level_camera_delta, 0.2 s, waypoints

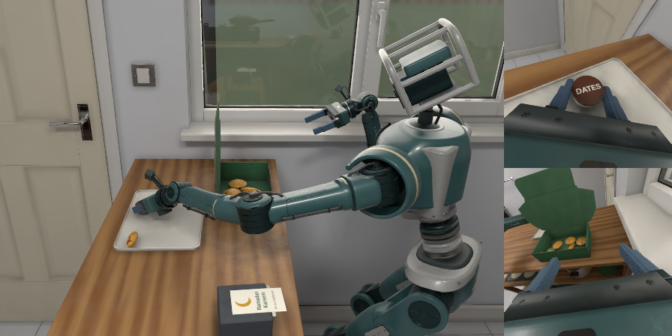R 220 563 1580, -92 38 -13, -14 0 99, 110. L -331 740 1305, -65 52 55, 64 -1 77, 53. Base. Camera 765, 1 42 91, 100 -1 0

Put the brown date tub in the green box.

R500500500500499500500 L500490500499499499496
